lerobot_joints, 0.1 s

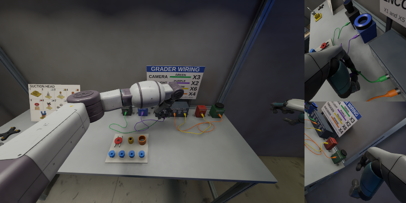R joints 135 99 -117 96 110 -34 -49, 632 -690 1101, 42 -11 -90, 82 48 32, 17, tips 24 32 133, 25 84 135, 9 55 93. L joints 99 14 -89 82 72 -105 158, 736 -65 960, 2 -31 -95, 0 -95 31, 0, tips 24 -41 133, 27 -69 135, 9 -56 79. Torso joints 507. Base. Camera 185 4 1494, 82 3 -57, 4 -100 0
{"right_j1.pos": 134.9, "right_j2.pos": 99.4, "right_j3.pos": -117.0, "right_j4.pos": 96.4, "right_j5.pos": 110.0, "right_j6.pos": -33.8, "right_j7.pos": -48.8, "right_grip.pos": 14, "right_thumb_x.pos": 23.9, "right_thumb_y.pos": 32.2, "right_thumb_z.pos": 133.2, "right_index_x.pos": 25.4, "right_index_y.pos": 84.3, "right_index_z.pos": 135.3, "right_middle_x.pos": 8.6, "right_middle_y.pos": 54.5, "right_middle_z.pos": 92.9, "left_j1.pos": 98.9, "left_j2.pos": 13.7, "left_j3.pos": -88.6, "left_j4.pos": 81.9, "left_j5.pos": 72.3, "left_j6.pos": -104.6, "left_j7.pos": 158.3, "left_grip.pos": 0, "left_thumb_x.pos": 23.7, "left_thumb_y.pos": -41.4, "left_thumb_z.pos": 132.7, "left_index_x.pos": 27.3, "left_index_y.pos": -68.7, "left_index_z.pos": 134.9, "left_middle_x.pos": 9.0, "left_middle_y.pos": -55.8, "left_middle_z.pos": 79.2, "t1.pos": 506.8, "forward.pos": 0.0, "left.pos": 0.0, "turn_left.pos": 0.0}

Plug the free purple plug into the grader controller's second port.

{"right_j1.pos": 135.0, "right_j2.pos": 99.5, "right_j3.pos": -116.9, "right_j4.pos": 96.5, "right_j5.pos": 109.9, "right_j6.pos": -33.9, "right_j7.pos": -48.7, "right_grip.pos": 14, "right_thumb_x.pos": 23.9, "right_thumb_y.pos": 31.5, "right_thumb_z.pos": 133.3, "right_index_x.pos": 25.8, "right_index_y.pos": 84.3, "right_index_z.pos": 135.5, "right_middle_x.pos": 8.6, "right_middle_y.pos": 54.7, "right_middle_z.pos": 92.9, "left_j1.pos": 97.1, "left_j2.pos": 13.4, "left_j3.pos": -85.2, "left_j4.pos": 75.8, "left_j5.pos": 74.8, "left_j6.pos": -101.0, "left_j7.pos": 156.2, "left_grip.pos": 0, "left_thumb_x.pos": 25.1, "left_thumb_y.pos": -53.3, "left_thumb_z.pos": 127.4, "left_index_x.pos": 29.4, "left_index_y.pos": -56.9, "left_index_z.pos": 128.5, "left_middle_x.pos": 9.0, "left_middle_y.pos": -55.9, "left_middle_z.pos": 79.2, "t1.pos": 506.5, "forward.pos": 0.0, "left.pos": -0.1, "turn_left.pos": 0.0}
